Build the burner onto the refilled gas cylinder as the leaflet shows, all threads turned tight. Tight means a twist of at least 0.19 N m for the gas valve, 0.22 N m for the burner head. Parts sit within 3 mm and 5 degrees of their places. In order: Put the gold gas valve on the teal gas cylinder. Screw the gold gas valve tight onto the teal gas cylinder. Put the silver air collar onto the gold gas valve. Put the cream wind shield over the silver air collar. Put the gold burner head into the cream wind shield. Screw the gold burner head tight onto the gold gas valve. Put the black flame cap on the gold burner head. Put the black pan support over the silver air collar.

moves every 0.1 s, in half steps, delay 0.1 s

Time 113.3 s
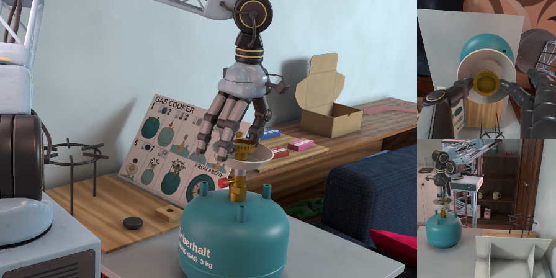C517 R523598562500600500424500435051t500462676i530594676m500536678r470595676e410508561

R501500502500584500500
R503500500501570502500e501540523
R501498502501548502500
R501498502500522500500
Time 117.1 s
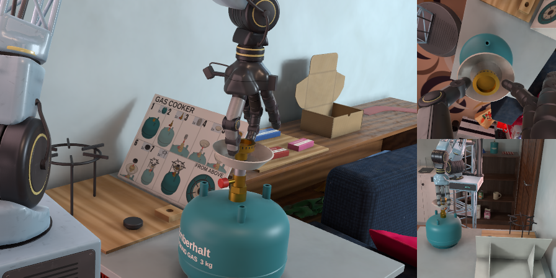C517 R523597562500600500538500593067t500454676i530623659m500544678r470624657e437467514

R499498498500406500500e518490475
R499500498500406500500
R498500501500404500500
R500500500500406500500
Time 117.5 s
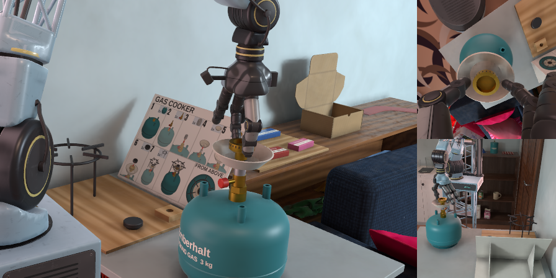C517 R523597562500600500470500595067t500454676i530623659m500544678r470624657e441465509

R500500497500408500500e513494481
R499500498500408500500
R499500498500408500500
R502498499500410500500
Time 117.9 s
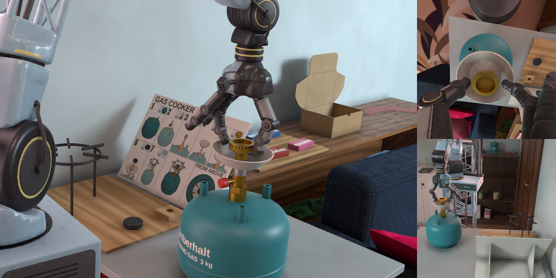C517 R523597562500600500417500555067t500454676i530623659m500544678r470624657e445464505

R499500498500410500500
R498502501500408500500e511498488
R500502500500414500500
R502502499500430500500
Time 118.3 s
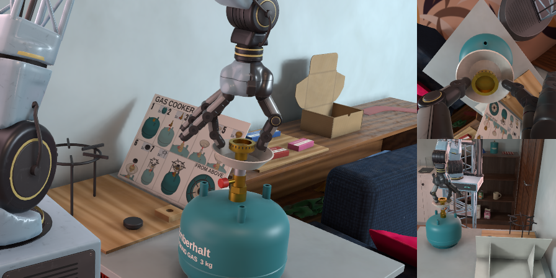C517 R523597562500600500400500492067t500454676i530623659m500544678r470624657e448463501

R500500500502450499500
R500500500502474499500
hold
hold
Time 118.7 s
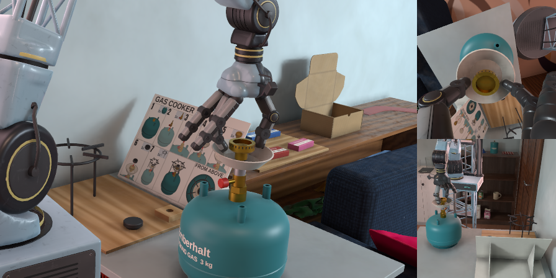C517 R523597562500600500411500455067t500454676i530623659m500544678r470624657e450463499

Rt500501500i500502498m500499500
Rt500505500m500495500
hold
Rt500505500m500495500
Rt500505500m500495500
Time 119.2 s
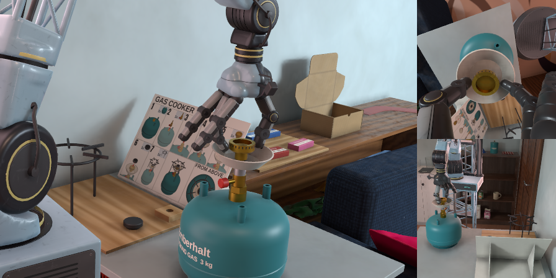C517 R523597562500600500411500455061t500457676i530622659m500541678r470624657e450463499

Rt500500499m500495500
R499500498t500499500m500495500
Rt500502500m500498500
Rt500509499i500501499m500491498r500497503
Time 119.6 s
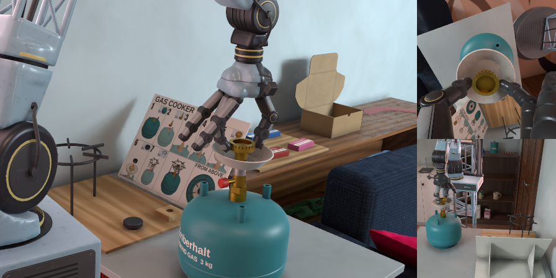C517 R523597562500600500411500455056t500457676i530622660m500536678r470624657e450463499

Rt500515497i500497503m500483495r500493506
Rt500517496i500493506m500478493r500493506
R500500500498520501500i500491507m500479494r500492506
R500500500498546501500t500517496i500492506m500478494r500492506
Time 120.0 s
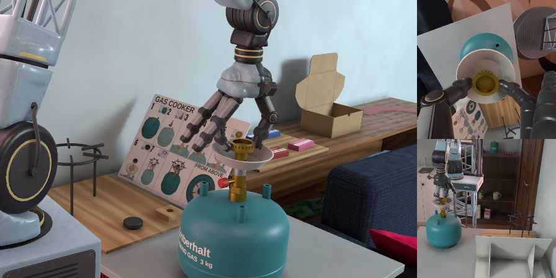C517 R523597562500600500410500455052t500459676i530619662m500535678r470619662e450463499

R500500500500570500500i500493505r500492506e486502514
R499498498502584499500t500516497i500495504r500492505
R499498498500590500500i500495503r500492505
R500500500501592502500i500498501r500492505
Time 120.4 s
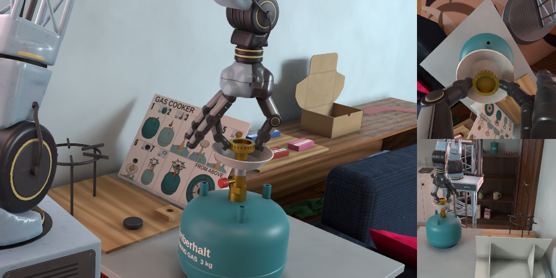C517 R523597562500600500400500499052t500460676i530610669m500534678r470610668e448463502

R500500500501592502500r500492505e485504520
R499498498500592500500
R500500500498590501500
R500500500500592500500
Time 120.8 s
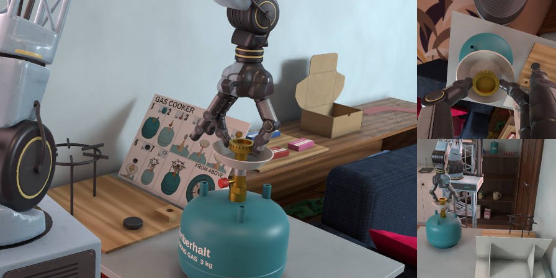C517 R523597562500600500420500561052t500460676i530603673m500535678r470601674e445464505

R499498498500594500500e479506522
R499498498500594500500
R500500500501594502500
R500500500501596502500e479510525
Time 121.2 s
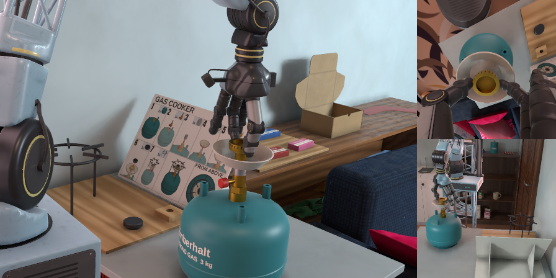C517 R523597562500600500476500597051t500460676i530603673m500535678r470599675e441465510

R500500500500596500500
R500500500500596500500
R500498500500596500500e474512532
R499498498501598502500
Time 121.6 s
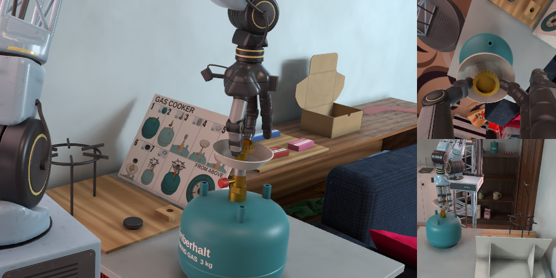C517 R523597562500600500543500590051t500461676i530603673m500535678r470599675e437467515

R500500500500598500500e469518538
R500500500500598500500
R500498500500600500500e466524543
R499500498500600500500
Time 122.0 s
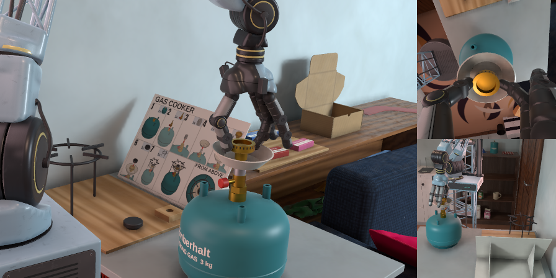C517 R523598562500600500592500540051t500461676i530603673m500535678r470599675e431471523

R499500498500602500500e464530548
R499498498500604500500
R499498498500604500500e463540553
R499498498500604500500
